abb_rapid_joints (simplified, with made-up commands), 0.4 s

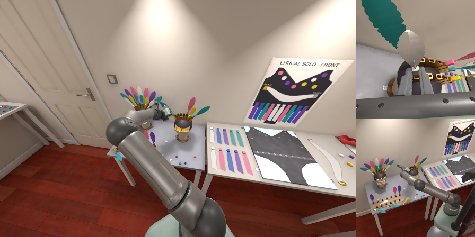R joints -32 59 -51 90 -29 25 51, 697 -181 291, 35 -77 -53, -47 -64 61, 12. Torso joints 594. Base. Head -27 40. Camera 8 111 876, 68 -35 -64, -45 -89 0
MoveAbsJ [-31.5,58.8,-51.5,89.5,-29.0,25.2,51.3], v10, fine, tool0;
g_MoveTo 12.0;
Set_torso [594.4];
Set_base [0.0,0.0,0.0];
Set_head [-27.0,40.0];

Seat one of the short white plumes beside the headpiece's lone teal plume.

MoveAbsJ [-31.6,59.6,-52.0,90.8,-29.1,23.4,52.2], v30, fine, tool0;
g_MoveTo 0.0;
